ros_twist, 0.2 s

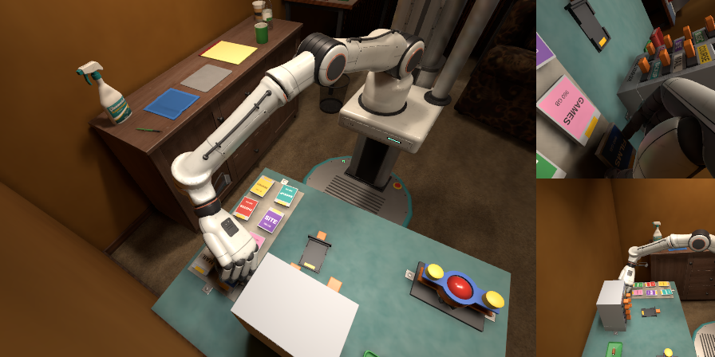R 845 -55 32, 43 4 -90, -10 99 0, 29, tips 22 31 177, 22 100 178, 9 62 97, -14 57 87, -30 57 78. Base. Camera 939 200 719, -46 -43 -78, -61 79 -7

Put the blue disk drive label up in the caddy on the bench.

twist: {linear: {x: -0.060, y: 0.001, z: 0.070}, angular: {x: 0.00, y: 0.00, z: 0.05}}
gripper: {position: 0.014}
thumb: {thumb_x: 0.000, thumb_y: 0.000, thumb_z: 0.000}
index: {index_x: 0.000, index_y: 0.000, index_z: 0.000}
middle: {middle_x: 0.000, middle_y: 0.001, middle_z: -0.017}
ring: {ring_x: 0.001, ring_y: 0.005, ring_z: -0.018}
little: {little_x: -0.003, little_y: 0.005, little_z: -0.012}
cmd_vel: {linear: {x: 0.000, y: 0.000}, angular: {z: 0.00}}
